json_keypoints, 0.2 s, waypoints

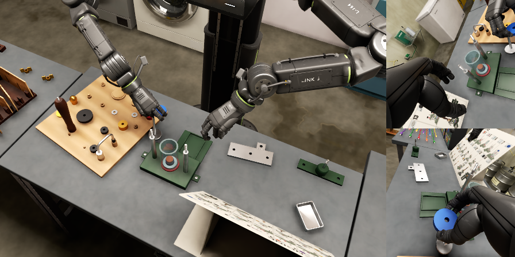R 383 -56 126, -33 19 -92, 51 86 0, 36, tips 13 12 105, 20 61 105, 5 61 105, -9 36 47, -18 35 43. L 437 169 221, 0 0 -100, -77 64 0, 50, tips 13 -8 104, 20 -71 105, 5 -71 105, -8 -34 56, -18 -33 50. Base. Camera 964 340 985, -53 -25 -81, -45 89 2
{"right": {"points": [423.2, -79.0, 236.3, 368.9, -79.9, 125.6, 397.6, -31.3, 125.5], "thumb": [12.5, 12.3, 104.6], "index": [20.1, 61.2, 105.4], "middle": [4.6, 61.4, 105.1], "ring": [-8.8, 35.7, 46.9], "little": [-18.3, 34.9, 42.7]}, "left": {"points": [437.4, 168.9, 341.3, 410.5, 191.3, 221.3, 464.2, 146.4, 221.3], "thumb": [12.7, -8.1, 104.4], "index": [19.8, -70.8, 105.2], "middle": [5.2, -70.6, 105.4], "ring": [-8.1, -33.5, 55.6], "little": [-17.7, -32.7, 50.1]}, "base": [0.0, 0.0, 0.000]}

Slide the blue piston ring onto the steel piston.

{"right": {"points": [422.7, -85.9, 237.7, 373.3, -73.9, 127.0, 398.8, -41.3, 126.9], "thumb": [15.2, 44.7, 95.1], "index": [18.3, 45.0, 101.3], "middle": [5.1, 46.1, 99.8], "ring": [-8.6, 35.5, 47.0], "little": [-17.9, 34.4, 43.1]}, "left": {"points": [437.3, 168.8, 341.3, 410.4, 191.3, 221.4, 464.2, 146.3, 221.3], "thumb": [12.7, -8.0, 104.4], "index": [19.8, -71.0, 105.2], "middle": [5.2, -70.5, 105.4], "ring": [-8.2, -33.5, 55.6], "little": [-17.8, -32.5, 49.3]}}
